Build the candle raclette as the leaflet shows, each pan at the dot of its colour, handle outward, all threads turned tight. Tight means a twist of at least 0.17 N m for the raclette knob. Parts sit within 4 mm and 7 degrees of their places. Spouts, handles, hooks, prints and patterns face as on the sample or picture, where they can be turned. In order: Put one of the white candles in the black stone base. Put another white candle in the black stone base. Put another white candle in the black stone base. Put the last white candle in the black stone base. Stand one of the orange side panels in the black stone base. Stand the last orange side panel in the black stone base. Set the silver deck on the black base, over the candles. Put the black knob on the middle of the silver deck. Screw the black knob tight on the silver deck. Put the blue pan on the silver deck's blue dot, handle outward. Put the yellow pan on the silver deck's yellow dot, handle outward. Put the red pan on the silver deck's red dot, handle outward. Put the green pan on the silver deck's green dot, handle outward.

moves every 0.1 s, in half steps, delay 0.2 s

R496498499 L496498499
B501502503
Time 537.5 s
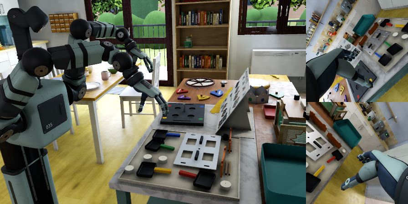C521 R496591461499600500593501464081t513490603i518589604m503590605r489590602e410538444 L481580571500600500407500536081t513510603i518411604m503411605r489410602e420523535

B504507510
B507514520
B511521531
L505504507 B514528541
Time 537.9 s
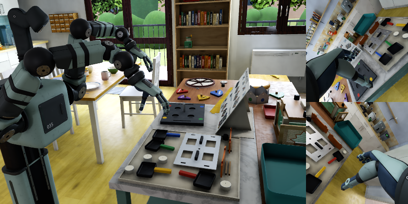C521 R498591464499600500594501466081t513490603i518589604m503590605r489590602e411538446 L481580574501600501406500535081t513510603i518411604m503411605r489410602e421523537

B517534549
B519539557
B521544563
B522548569
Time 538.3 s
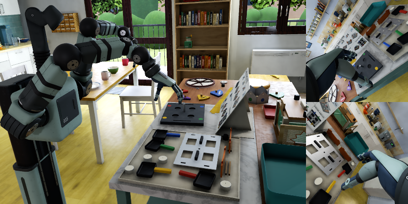C521 R513591493499600500598501479081t513490603i518589604m503590605r489590602e427538461 L482580600500600501402500522081t513510603i518411604m503411605r489410602e426523553

B524551574
B525553577
B525555578
B525555579
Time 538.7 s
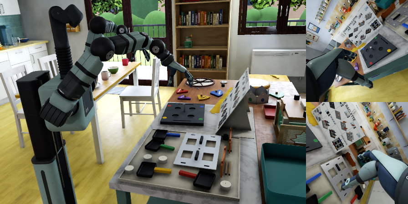C521 R528591543499600499600501501081t513490603i518589604m503590605r489590602e450538492 L475580641500600500400500500081t513510603i518411604m503411605r489410602e430523581

R494498499 B524554578
B524552576
B523550572
B522546567
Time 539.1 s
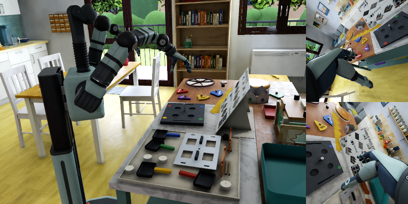C521 R532591594499600499598501522081t513490603i518589604m503590605r489590602e468538533 L459580679500600500402500479081t513510603i518411604m503411605r489410602e427523615

B520542560
B518536553
B515531545
B512525537
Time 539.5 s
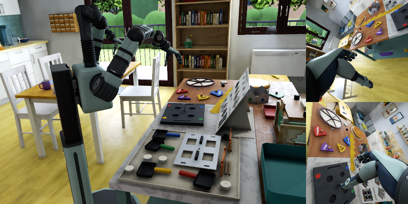C521 R524591649500600499590501543081t513490603i518589604m503590605r489590602e476538570 L434580714500600500409500458081t513510603i518411604m503411605r489410602e419523642

B509518527
B506510516
B503504506
hold
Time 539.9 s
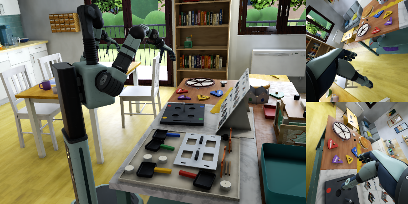C521 R516591671500600499586501552081t513490603i518589604m503590605r489590602e477538591 L421580727500600500414500449081t513510603i518411604m503411605r489410602e411523656

hold
hold
hold
hold
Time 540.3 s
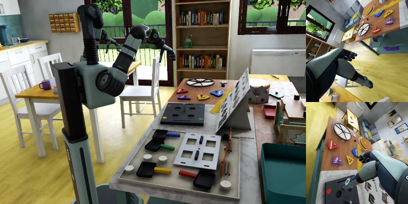C521 R516591672500600499585501552081t513490603i518589604m503590605r489590602e477538593 L420580727500600501414500448081t513510603i518411604m503411605r489410602e411523657

hold
hold
hold
L499498496
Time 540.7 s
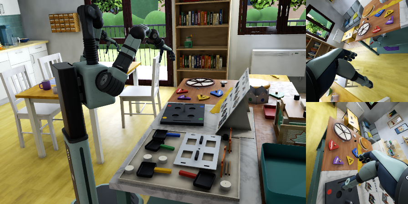C521 R516591673500600499585501552081t513490603i518589604m503590605r489590602e477538594 L420580729500600500414500448081t513510603i518411604m503411605r489410602e411523658

Ri501500500r500493501
Rm501500500r500468497
Ri502500500m502500500r501447475
Rr502455458
